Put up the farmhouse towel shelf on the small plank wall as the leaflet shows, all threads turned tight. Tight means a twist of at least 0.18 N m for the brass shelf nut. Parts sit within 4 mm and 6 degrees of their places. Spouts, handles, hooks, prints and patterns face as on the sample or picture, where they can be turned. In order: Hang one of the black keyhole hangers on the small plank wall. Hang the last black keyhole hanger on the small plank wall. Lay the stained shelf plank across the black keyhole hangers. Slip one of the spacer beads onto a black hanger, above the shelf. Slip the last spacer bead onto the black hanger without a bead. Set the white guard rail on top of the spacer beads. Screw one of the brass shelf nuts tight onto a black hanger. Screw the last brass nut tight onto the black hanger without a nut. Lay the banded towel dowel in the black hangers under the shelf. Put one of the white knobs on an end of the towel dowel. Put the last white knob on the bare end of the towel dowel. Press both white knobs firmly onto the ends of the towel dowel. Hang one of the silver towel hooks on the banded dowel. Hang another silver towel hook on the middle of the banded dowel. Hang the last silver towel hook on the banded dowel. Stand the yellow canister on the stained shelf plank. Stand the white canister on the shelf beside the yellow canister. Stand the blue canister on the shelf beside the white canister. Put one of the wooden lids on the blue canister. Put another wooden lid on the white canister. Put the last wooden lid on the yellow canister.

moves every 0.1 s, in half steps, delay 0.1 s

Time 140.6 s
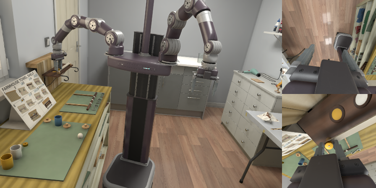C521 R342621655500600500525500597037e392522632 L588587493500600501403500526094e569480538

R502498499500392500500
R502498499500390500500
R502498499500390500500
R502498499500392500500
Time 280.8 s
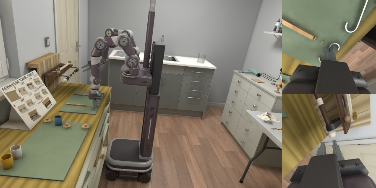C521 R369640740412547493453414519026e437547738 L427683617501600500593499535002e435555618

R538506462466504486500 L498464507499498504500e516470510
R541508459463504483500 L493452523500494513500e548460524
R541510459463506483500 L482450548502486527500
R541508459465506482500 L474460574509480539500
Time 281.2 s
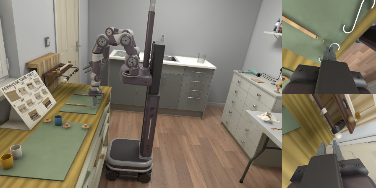C521 R376642732417553485446426539026e438544737 L425676619496600500593504537002e440549620

R541506457465506482500 L468466588516476547500
R541510457464508480500e498494494 L466468594525474549500e440476556
R541510457465508478500 L461486593539476542500
R532510458467508477500 L452492630567476537500
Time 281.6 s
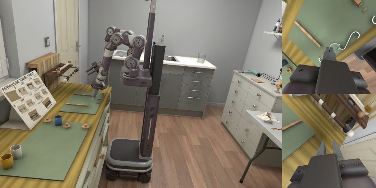C521 R385644723423559474440447560026e439542736 L421665632466594497580530552002e459544630

R536514456469506477500 L473482614570476519500
R544506456469506477500 L482470586563478511500
R549506456468508475500 L486470578563482505500
R545508458470508472500 L482472580563484500500
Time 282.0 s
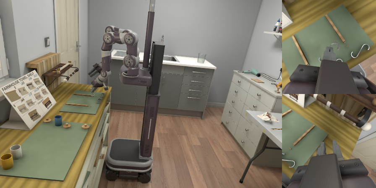C521 R393647714433564464437475573026e438541734 L412662655447580529563514577002e449546636

R541510457472508471500 L480474578561486494500
R541510457473508471500e496500495 L480474578563488492500e453528516
R541508459476508472500e490500489 L483472577564492489500e461520511
R538506462479506473500e492500494 L485472577563494486500e469538514
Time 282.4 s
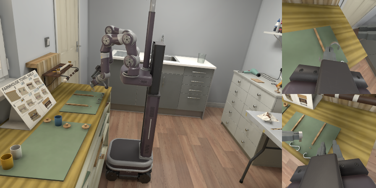C521 R403649705444569453440505580026e437540732 L408656673444562555553475581002e444551639

R535506467482504477500e489502491 L488474571558498485500e482524508
R527504474487504481500e495502497 L489476563552500485500e477536514
R521502480491502486500e496502493 L492482547540502487500
R515500487494502489500e495500497 L495488529527502491500
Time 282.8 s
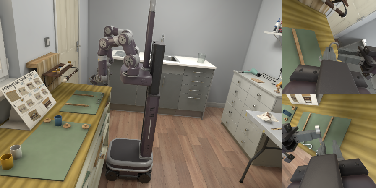C521 R410651698455571447447526580026e435541730 L405651688447541575545438565002e439558643

R508500493 L499492515515502495500
hold
hold
hold
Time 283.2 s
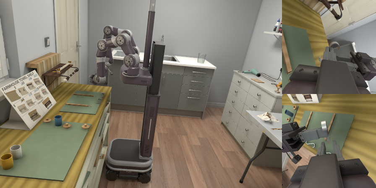C521 R412651696458572445449531580026e434541729 L404649692450533580542429556002e437561644

R499498498498500501500
R499500498
R497506492
R496512487
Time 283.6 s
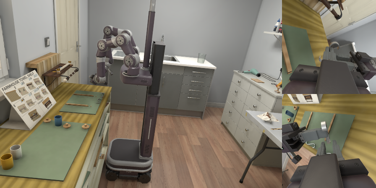C521 R411651696458572445449532580026e434541729 L404649692450533580542429556002e437561644

R492516482
R489520480499500498500
R492518482
R493514485
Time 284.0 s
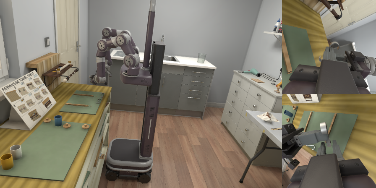C521 R409656692458572444449532580026e431545726 L404649692450533580542429556002e437561644

R495510491
R497506497
hold
hold
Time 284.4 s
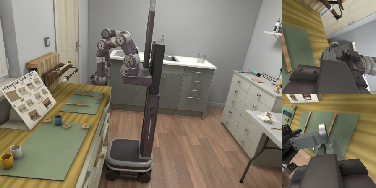C521 R407658690458572444449532580026e429548724 L404649692450533580542429556002e437561644

R501498497
hold
R502498499501500502474
hold
hold
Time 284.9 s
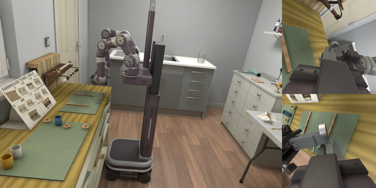C521 R407658690458572444449532580017e429548723 L404649692450533580542429556002e437561644

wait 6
R500500500
hold
hold
hold
R502498499 L502496499500500500512
hold
hold
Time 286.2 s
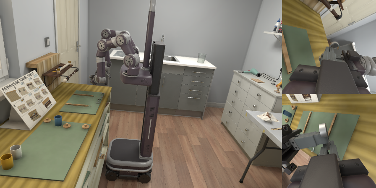C521 R407658690458572444449532580011e429548723 L404649692450533580542429556002e437561644

hold
hold
hold
L503498497
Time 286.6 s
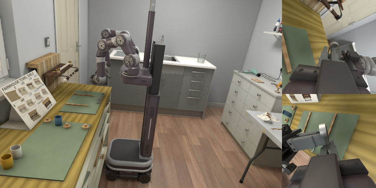C521 R407658690458572444449532580011e429548723 L403649692450533580542429556014e437561644

L506498492
L510494484
L515490474
R497500497502500499500 L518490465
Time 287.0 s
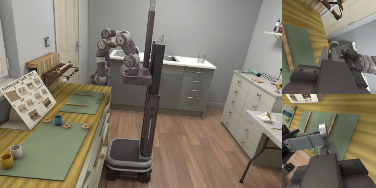C521 R407658690458572444449532580011e429548723 L405648690450533580542429556014e437560642

R485502492507504502500 L520492451500502500500
R463508485513510506500 L520494441499502498500
R442512477518518509500 L518496433
R421514471522528516500 L518500427
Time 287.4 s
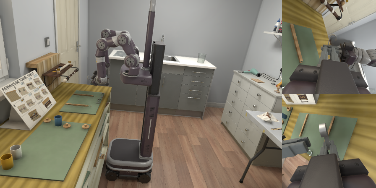C521 R401659688453574451452525584011e429548719 L409647679451534580542428556014e437558633

R404514464523536526500 L518500427
R396512461520542534500 L517500431
R397510463515544539500 L515498436
R412508470509542539500 L512498448
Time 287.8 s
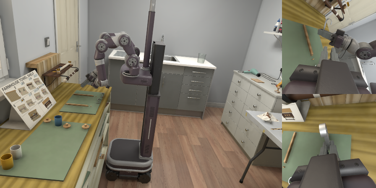C521 R380663680430567477474506596011e430554699 L412647663451533580542428555014e437558617

R429504475503536535500 L510500461501498502500
R448502482501526529500 L508500472
R469500489500518519500 L505498484
R484498497499510511500 L504498492
